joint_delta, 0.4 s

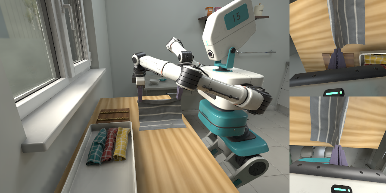R joints 135 16 -99 115 -48 93 90, 279 -83 147, 0 -27 -96, 2 -96 27, 2. L joints 110 1 -93 56 -63 86 -122, 521 -79 147, 0 -27 -96, -1 96 -27, 2. Torso joints 211. Base. Camera 561 803 485, -7 -94 -34, -100 8 -1

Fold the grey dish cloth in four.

R486523455560462471508498 L462478495500485446510498 T501 B500500500
